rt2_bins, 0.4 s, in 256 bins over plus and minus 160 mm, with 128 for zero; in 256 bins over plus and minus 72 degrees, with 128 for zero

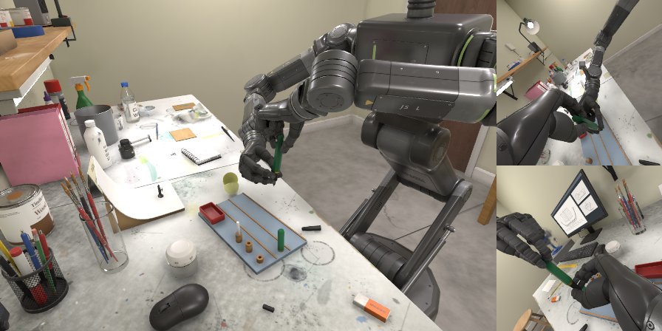R 507 -7 141, -8 97 -22, 100 9 2, 5, tips 15 36 124, 23 57 125, 6 56 125, -10 43 56, -22 42 51. L 508 19 230, -3 -24 -97, 4 97 -24, 8, tips 16 -36 125, 24 -57 126, 7 -59 126, -10 -43 56, -22 -42 51. Base. Camera 898 478 511, -48 -73 -48, -82 57 -4

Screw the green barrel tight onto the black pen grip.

0 128 128 128 128 128 128 255 128 128 128 128 128 128 128 128 128 128 128 128 128 128 128 128 128 128 129 119 91 255 128 128 128 128 128 128 128 128 128 128 128 128 128 128 128 128 128 128
